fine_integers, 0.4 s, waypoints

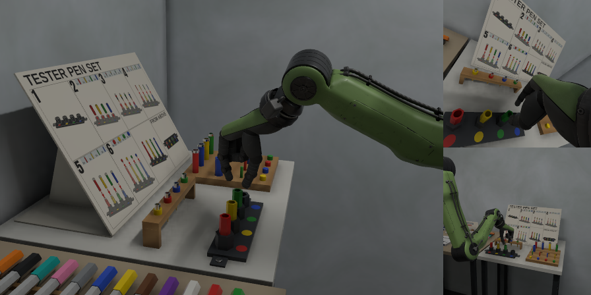R 459 -268 935, 4 -2 -100, 93 -38 4, 13, tips 15 27 124, 15 66 126, 7 43 65, -10 41 58. Camera 269 366 1208, 31 -90 -31, -94 -34 3
45895,-26824,93496,25769,17322,346,1276,1512,2689,12437,1478,6614,12558,677,4316,6537,-990,4126,5820

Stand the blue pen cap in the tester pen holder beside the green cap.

52992,-38734,94289,25901,15311,-1899,1459,1524,2642,12436,1459,6783,12555,635,4307,7225,-989,4004,6564
